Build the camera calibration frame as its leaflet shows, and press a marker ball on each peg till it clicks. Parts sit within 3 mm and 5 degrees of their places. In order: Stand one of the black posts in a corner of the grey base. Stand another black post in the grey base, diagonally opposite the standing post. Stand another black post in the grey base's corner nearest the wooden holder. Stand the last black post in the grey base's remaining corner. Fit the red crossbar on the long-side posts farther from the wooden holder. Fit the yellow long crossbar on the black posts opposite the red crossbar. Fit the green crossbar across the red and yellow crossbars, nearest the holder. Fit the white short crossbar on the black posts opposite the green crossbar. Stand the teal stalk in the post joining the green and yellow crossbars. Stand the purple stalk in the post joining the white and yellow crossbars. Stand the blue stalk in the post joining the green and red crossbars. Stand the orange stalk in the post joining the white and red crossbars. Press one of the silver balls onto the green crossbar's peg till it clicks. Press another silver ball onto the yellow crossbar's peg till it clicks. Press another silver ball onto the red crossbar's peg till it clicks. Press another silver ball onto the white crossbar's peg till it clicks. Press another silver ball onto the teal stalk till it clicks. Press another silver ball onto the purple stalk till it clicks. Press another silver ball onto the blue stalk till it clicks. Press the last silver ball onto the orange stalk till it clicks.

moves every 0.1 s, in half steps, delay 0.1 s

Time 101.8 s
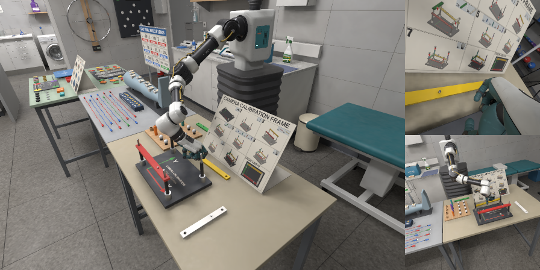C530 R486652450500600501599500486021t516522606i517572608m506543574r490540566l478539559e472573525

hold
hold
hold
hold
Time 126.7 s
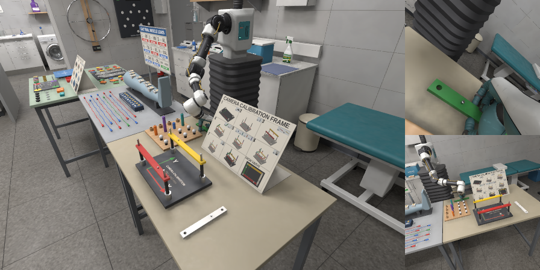C530 R501665542500600500582500557014t516524607i518562608m507543574r490540566l478539559e487591599

Rt501512496i502490495m500500497l501501497
R502498501t501513495i502488494m500500497r500500497
Rm500500497r500500497l500500498
R502500501m500500497r500500497l500500498
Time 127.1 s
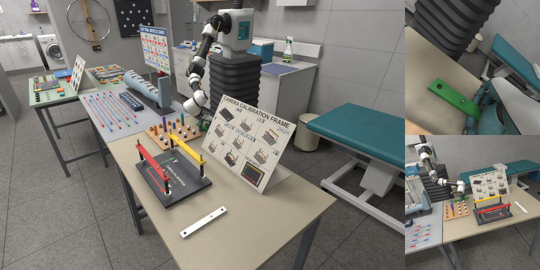C530 R501665542500600500582500557010t517528607i518562608m507543570r490540563l479540556e487591599

Rm500500497r500500497l500500498
hold
Rm500500497r500500497l500501498
hold
hold
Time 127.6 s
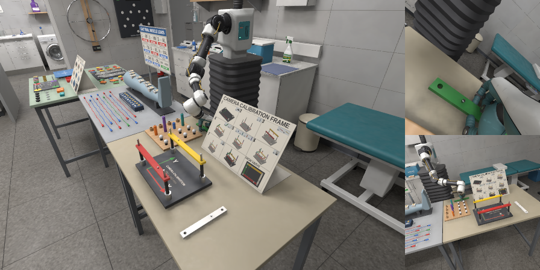C530 R501665542500600500582500557010t517528607i518563608m507543566r491540559l479540553e487591599

Rm500501498r499501499l501498501
hold
hold
Rl501499501
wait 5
R502488501
R502476500500502500500
R499460494500508500500
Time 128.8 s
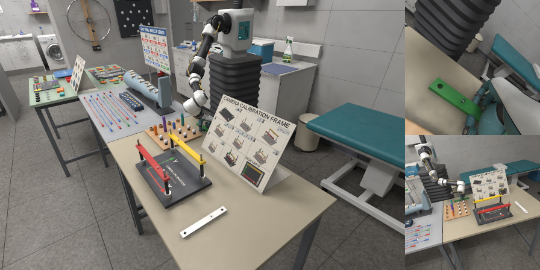C530 R501664542500600500582500557010t517528607i518563608m507544563r490541558l479538554e487591599

R495450487500516500500
R487440474500526500500
R482432461500534500500
R480428453500538500500
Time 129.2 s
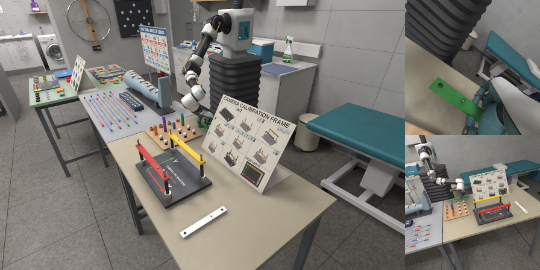C530 R500656539500600500587500549010t517528607i518563608m507544563r490541558l479538554e481588600

R480426451500538500500
R480428451500538500500
R480428451500538500500
R480428451500538500500
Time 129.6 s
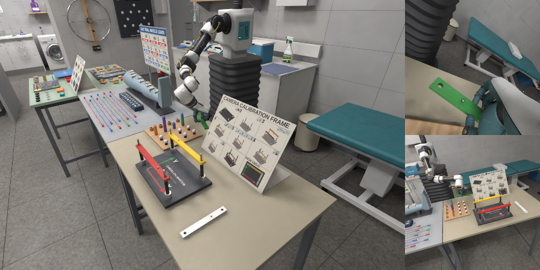C530 R495643529500600501597500525010t517528607i518563608m507544563r490541558l479538554e474580597

R480430453498538500500
R480428451498538500500
R480428453500538502500
R480428453500538500500
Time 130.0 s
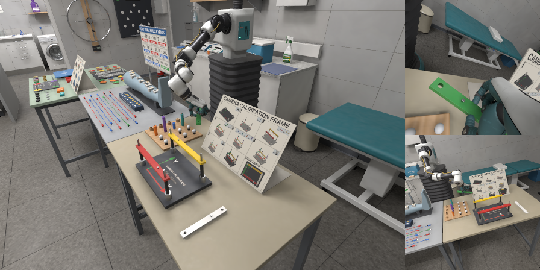C530 R491630519500600500600500499010t517528607i518563608m507544563r490541558l479538554e469573595

R481432455500536500500
R482442461498530500500
R488454470500524500500
R494472485500514500500
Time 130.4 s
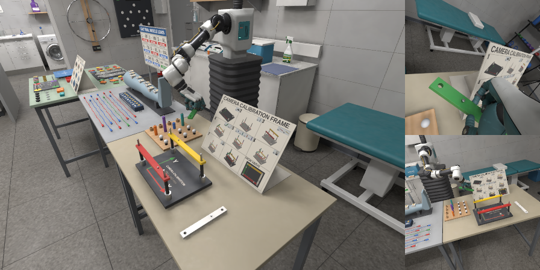C530 R487617510500600501597500476010t517528607i518563608m507544563r490541558l479538554e467567592

R499486496
hold
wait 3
R503496505
hold
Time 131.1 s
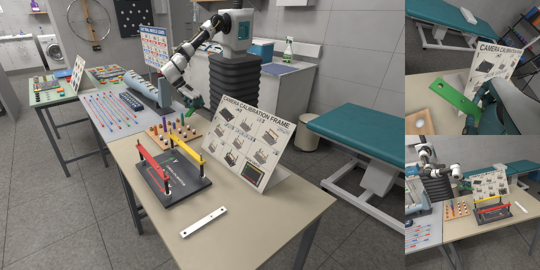C530 R486614508500600501595500470010t517528607i518563608m507544563r490541558l479538554e467566591

hold
hold
B502500499
B507499495
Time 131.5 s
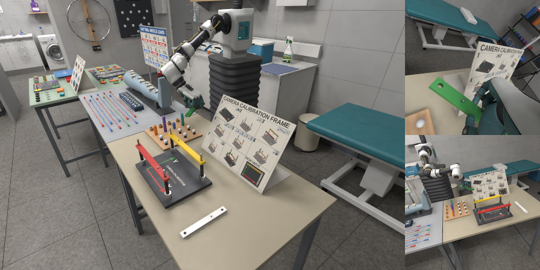C530 R486614508500600501595500470010t517528607i518563608m507544563r490541558l479538554e467566592

B514499490
B521498484
B528497479
B534496475
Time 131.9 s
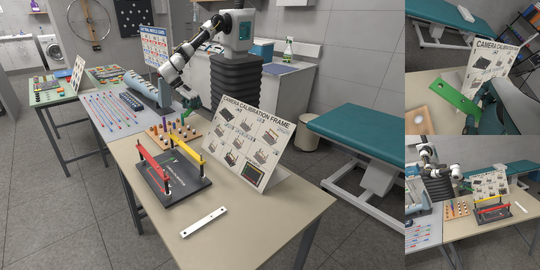C530 R483614505500600501594500466010t517528607i518563608m507544563r490541558l479538554e467566589

B540495471
B544495467
B547494464
B549494463
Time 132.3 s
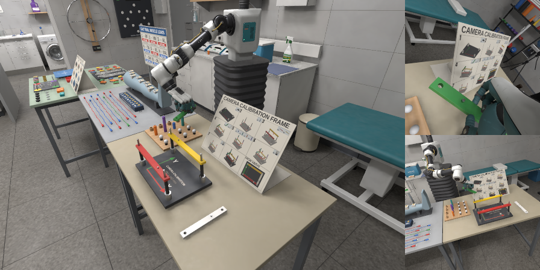C530 R474614496500600501591500458010t517528607i518563608m507544563r490541558l479538554e466566582

B550494463
B549494464
B547494465
B545495466
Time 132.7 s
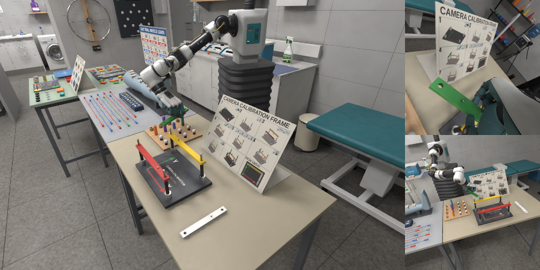C530 R463614486500600501586500449010t517528607i518563608m507544563r490541558l479538554e464566573

B541496469
B537496473
B531496477
B524497482
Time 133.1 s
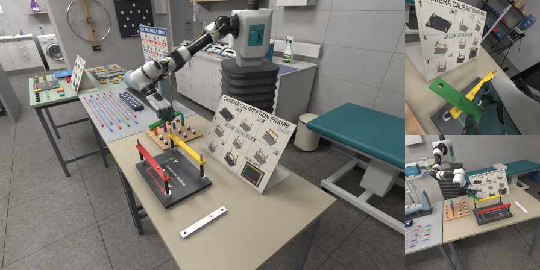C530 R453614479500600501581500441010t517528607i518563608m507544563r490541558l479538554e461566565

B517498488
B509499493
hold
hold
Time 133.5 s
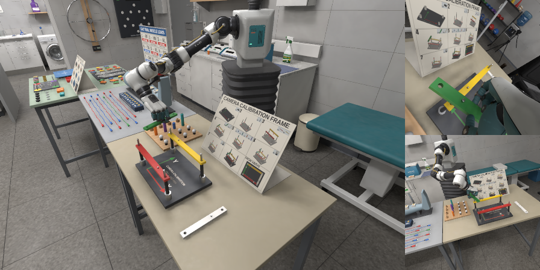C530 R449615476500600501579500439010t517528607i518563608m507544563r490541558l479538554e459565562

hold
hold
hold
R502498500500500502500
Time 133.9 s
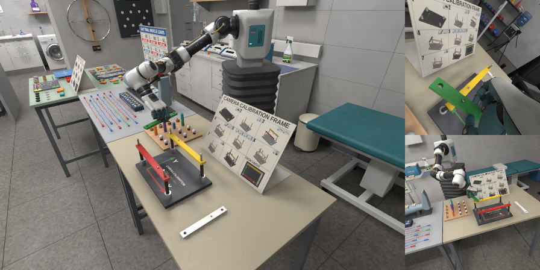C530 R449614477500600501579500439010t517528607i518563608m507544563r490541558l479538554e460566562

hold
hold
R503494503
hold
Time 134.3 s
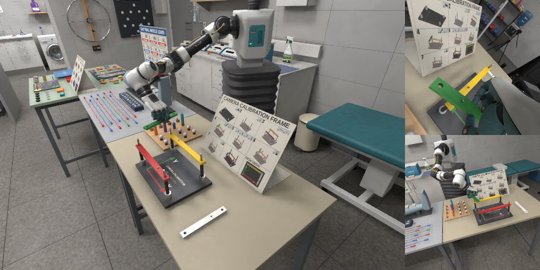C530 R449614477500600501579501439010t517528607i518563608m507544563r490541558l479538554e460566562

hold
R491494488500512500500
R479494472500524500500
R470492460500534500500
R467494459500536500500
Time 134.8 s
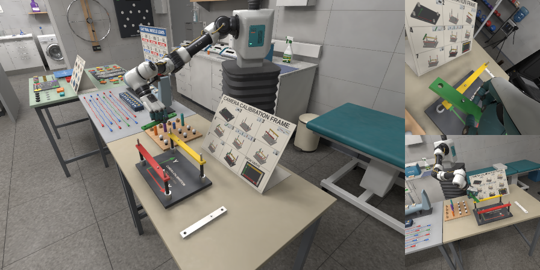C530 R447614475500600501574501433010t517528607i518563608m507544563r490541558l479538554e461566560

R476508469500530502500
R485524481500522502500
R494530493500512502500
R500524498
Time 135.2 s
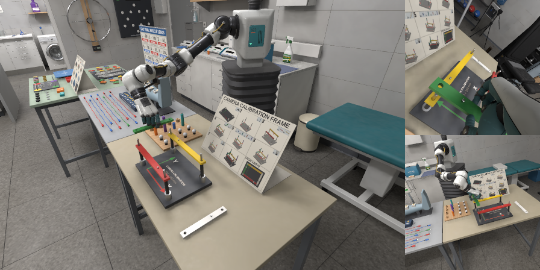C530 R441616468500600502559501419010t517528607i518563608m507544563r490541558l479538554e465568554

R502512501
hold
hold
hold
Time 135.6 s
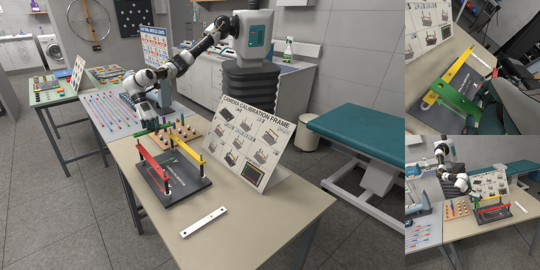C530 R441620467500600502558501418010t517528607i518563608m507544563r490541558l479538554e466569553

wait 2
R503498505
R503502505500498500500
R503506505
R503506503
R503506503498498500500
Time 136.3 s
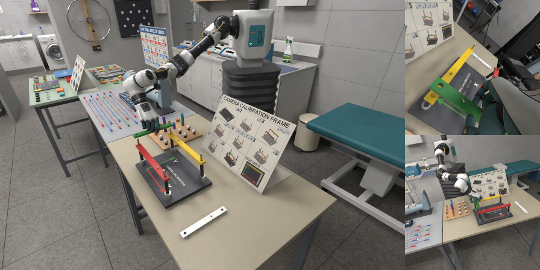C530 R441621468500600502558501419010t517528607i518563608m507544563r490541558l479538554e467569553

R503506503
R503506503
R503506503
R503506503
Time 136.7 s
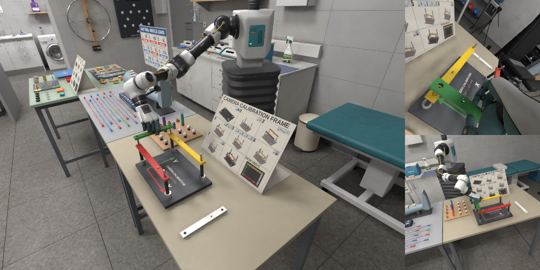C530 R441624468500600501559501419010t517528607i518563608m507544563r490541558l479538554e467570552

R503506503
hold
hold
R503494503500500500500
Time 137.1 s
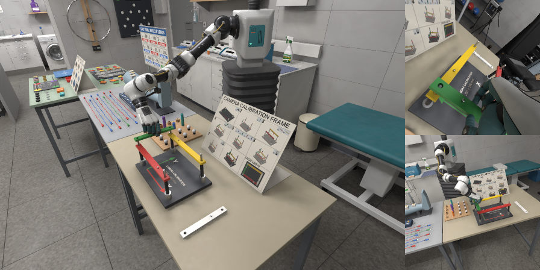C530 R441626468500600501559501419010t517528607i518563608m507544563r490541558l479538554e468570552

hold
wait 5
R505506503
R505518503
R504526501
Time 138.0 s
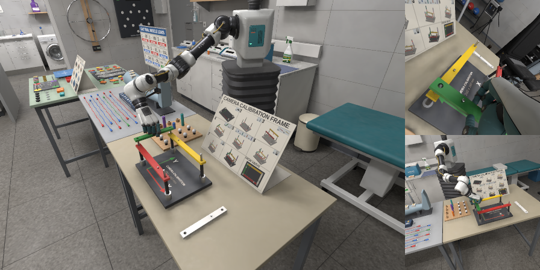C530 R441627468500600501559501419010t517528607i518563608m507544563r490541558l479538554e468570551

R502522501
R503516503
R503508503
R503502503
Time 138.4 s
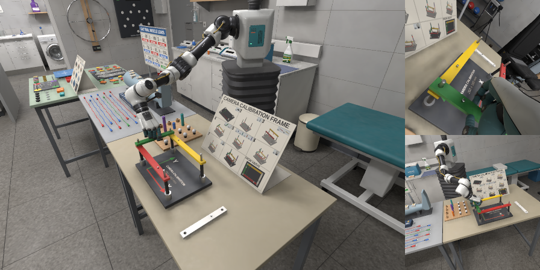C530 R441632467500600501559501419010t517528607i518563608m507544563r490541558l479538554e470571549

hold
hold
hold
Rt500506497i501493497l500500501
Rt499500500i500499500l500500501
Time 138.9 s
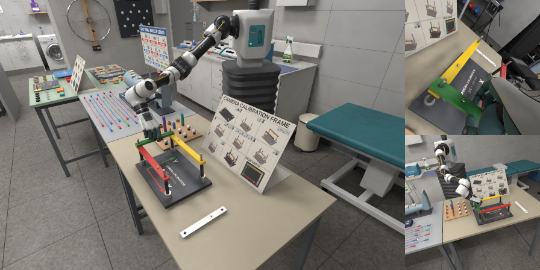C530 R441632467500600501559501419010t517528607i518563608m507544563r490541558l479538554e471571549

Rt500498500i500502500l501500500
Rt500495501i500504500l501500500
Rt499493499i499509499m500499503r500500502l500500501
Rt499493499i499508499m500500506r500499504l500500502
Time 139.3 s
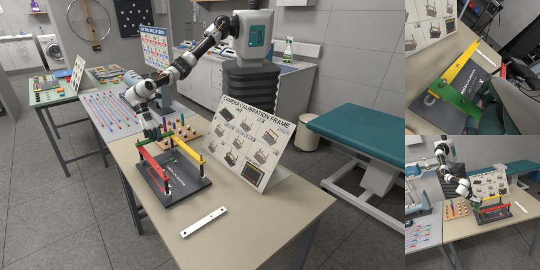C530 R441632467500600501559501419015t517525608i518566608m507544563r490541558l479538554e471571549

Rt499497499i499505499m500500506
Ri500501500m500500506r500498503l501500502
Rt500502500m500500505r500500502
R503494503m500500504r500500502l500500502
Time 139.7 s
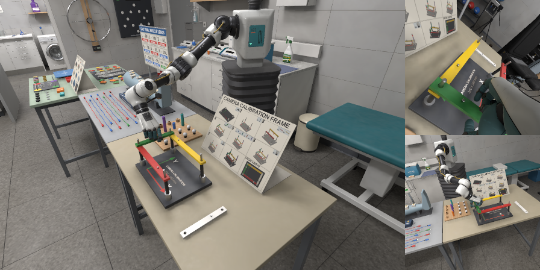C530 R441632467500600501559501419022t516521607i517572608m507544571r490539562l479538557e471571549

R503490503r500500502
R505482503r500500502
R505474503l500501501
R503466503m500500501r500501501
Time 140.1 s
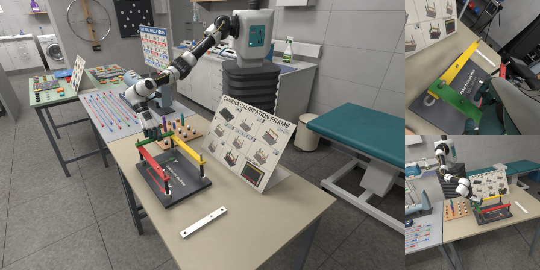C530 R441631467500600501559501419021t516522607i517572608m507544574r490539564l478538558e470571549

R503462503r500501501
R503460503r500501501l501500501
R503468503
R503480503r500500501
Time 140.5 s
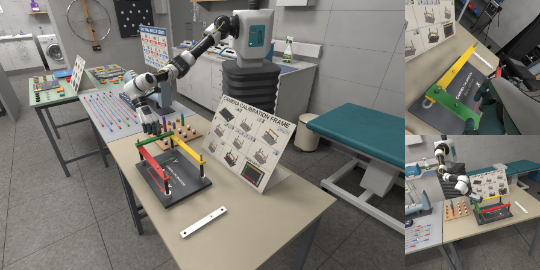C530 R441624467500600501559501419021t516522607i517572608m507544574r490540565l479539559e468570551

hold
hold
hold
B502500502
B507499507
